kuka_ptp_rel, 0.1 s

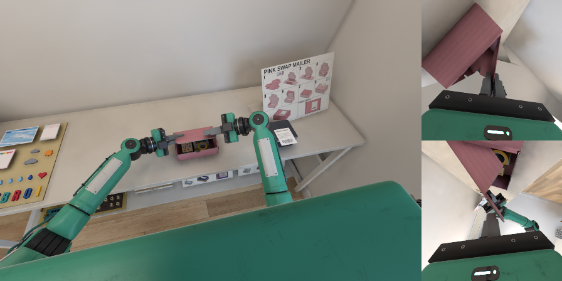R joints 9 2 3 100 69 -86 82, 560 -91 969, 23 91 -35, -88 4 -47, 0. L joints 25 25 -44 82 110 -41 42, 607 15 906, 26 -94 -23, 58 -3 82, 6. Torso joints 767. Base. Head -12 55. Camera 126 -14 1547, 56 -12 -82, -21 -98 0

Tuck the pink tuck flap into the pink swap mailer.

R: PTP_REL {A1 -1.23, A2 -0.12, A3 -0.10, A4 0.22, A5 -0.04, A6 0.48, A7 -0.89}
L: PTP_REL {A1 -0.01, A2 -0.02, A3 0.04, A4 -0.04, A5 0.03, A6 -0.05, A7 -0.05}
L: GRIP(0.0)
